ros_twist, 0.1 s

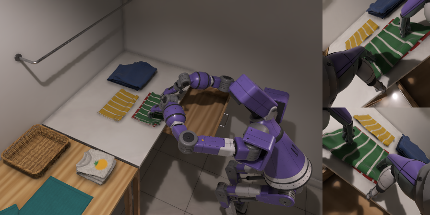R 682 -60 846, -13 -1 -99, 96 24 -13, 90, tips 15 -6 125, 21 99 125, 4 99 125, -13 100 121. L 667 106 846, -13 -1 -99, -99 4 13, 90, tips 14 6 124, 21 -99 125, 5 -100 125, -12 -99 122. Base. Camera 125 1119 2032, 34 -64 -69, -86 -51 5

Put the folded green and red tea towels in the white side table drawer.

right_twist: {linear: {x: -0.004, y: -0.004, z: -0.009}, angular: {x: 0.00, y: 0.00, z: 0.00}}
right_gripper: {position: 0.089}
right_thumb: {thumb_x: 0.000, thumb_y: 0.000, thumb_z: 0.000}
right_index: {index_x: 0.000, index_y: 0.000, index_z: 0.000}
right_middle: {middle_x: 0.000, middle_y: 0.000, middle_z: 0.000}
right_ring: {ring_x: 0.000, ring_y: 0.000, ring_z: 0.000}
left_twist: {linear: {x: 0.000, y: 0.000, z: 0.000}, angular: {x: 0.00, y: 0.00, z: 0.00}}
left_gripper: {position: 0.090}
left_thumb: {thumb_x: 0.000, thumb_y: 0.000, thumb_z: 0.000}
left_index: {index_x: 0.000, index_y: 0.000, index_z: 0.000}
left_middle: {middle_x: 0.000, middle_y: 0.000, middle_z: 0.000}
left_ring: {ring_x: 0.000, ring_y: 0.000, ring_z: 0.000}
cmd_vel: {linear: {x: 0.000, y: 0.000}, angular: {z: 0.00}}
